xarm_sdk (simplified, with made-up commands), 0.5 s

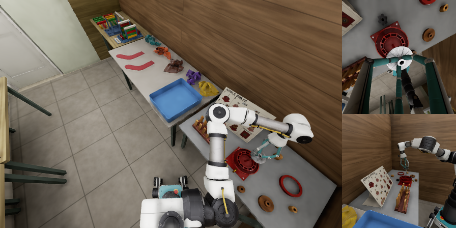R 285 -578 251, -25 10 -96, -89 36 27, 18, tips 0 -9 198, 16 8 199, -16 9 199. Base. Camera 116 -11 1049, 52 -1 -85, -3 -100 0
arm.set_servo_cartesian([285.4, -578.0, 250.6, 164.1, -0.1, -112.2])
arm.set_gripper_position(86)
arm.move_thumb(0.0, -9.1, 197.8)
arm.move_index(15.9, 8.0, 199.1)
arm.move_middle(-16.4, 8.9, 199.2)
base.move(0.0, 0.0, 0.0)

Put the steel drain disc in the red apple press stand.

arm.set_servo_cartesian([285.8, -577.5, 209.7, 164.0, -0.1, -112.2])
arm.set_gripper_position(12)
arm.move_thumb(0.0, -6.0, 196.3)
arm.move_index(-10.1, 4.1, 190.1)
arm.move_middle(9.5, 4.9, 190.2)
base.move(0.0, 0.1, 0.0)
